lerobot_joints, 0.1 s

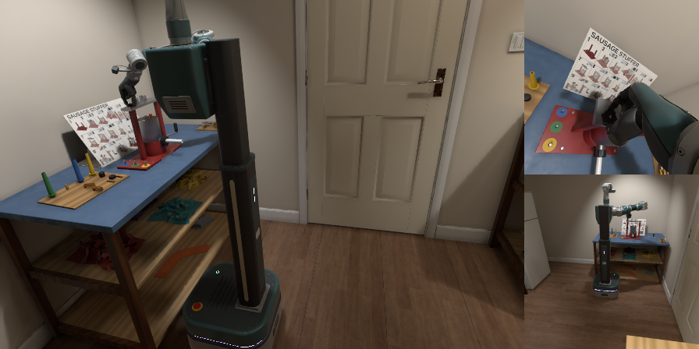R joints 117 67 -119 118 61 -68 74, 535 -268 1057, 0 0 -100, 96 -28 0, 11, tips 7 28 123, 17 65 125, 7 44 65, -10 41 57, -21 41 52. Torso joints 739. Base. Camera -514 967 1349, 29 -86 -43, -96 -29 -7
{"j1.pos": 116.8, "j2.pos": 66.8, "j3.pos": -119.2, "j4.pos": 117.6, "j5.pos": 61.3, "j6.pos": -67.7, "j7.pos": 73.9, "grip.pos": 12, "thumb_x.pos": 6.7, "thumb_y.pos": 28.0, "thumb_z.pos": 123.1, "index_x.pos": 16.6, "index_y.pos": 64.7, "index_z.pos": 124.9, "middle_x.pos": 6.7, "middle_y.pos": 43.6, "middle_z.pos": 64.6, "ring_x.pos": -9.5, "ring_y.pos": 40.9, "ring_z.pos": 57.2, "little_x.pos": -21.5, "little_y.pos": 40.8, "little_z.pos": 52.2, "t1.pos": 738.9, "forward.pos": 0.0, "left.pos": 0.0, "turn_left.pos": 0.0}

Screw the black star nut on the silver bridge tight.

{"j1.pos": 117.3, "j2.pos": 67.1, "j3.pos": -119.5, "j4.pos": 117.4, "j5.pos": 62.1, "j6.pos": -66.0, "j7.pos": 71.0, "grip.pos": 0, "thumb_x.pos": 23.7, "thumb_y.pos": 48.0, "thumb_z.pos": 117.1, "index_x.pos": 18.1, "index_y.pos": 45.8, "index_z.pos": 118.7, "middle_x.pos": 6.7, "middle_y.pos": 44.6, "middle_z.pos": 62.6, "ring_x.pos": -10.5, "ring_y.pos": 41.9, "ring_z.pos": 56.2, "little_x.pos": -21.5, "little_y.pos": 41.8, "little_z.pos": 51.2, "t1.pos": 738.5, "forward.pos": 0.0, "left.pos": -0.1, "turn_left.pos": -0.1}
